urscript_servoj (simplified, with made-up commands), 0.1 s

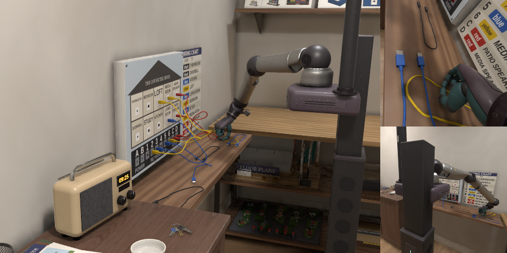R joints 38 100 -34 37 -96 -69 49, 530 -374 -3, 4 -4 -100, 68 73 0, 0, tips 18 36 106, 20 49 107, 7 45 63, -10 42 56, -22 42 51. Torso joints 865. Base. Camera -32 1818 624, 31 -92 -24, -95 -33 1
servoj([0.6650, 1.7383, -0.6016, 0.6386, -1.6838, -1.2032, 0.8520])
rq_move(255)
set_thumb([0.018, 0.036, 0.106])
set_index([0.020, 0.049, 0.107])
set_middle([0.007, 0.045, 0.063])
set_ring([-0.010, 0.042, 0.056])
set_little([-0.022, 0.042, 0.051])
set_torso([0.865])
set_base([0.000, 0.000, 0.0000])

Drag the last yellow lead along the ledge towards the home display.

servoj([0.6471, 1.7318, -0.5932, 0.6491, -1.6635, -1.1643, 0.8961])
set_thumb([0.018, 0.044, 0.102])
set_index([0.021, 0.042, 0.103])
set_middle([0.007, 0.044, 0.063])
set_little([-0.021, 0.041, 0.051])
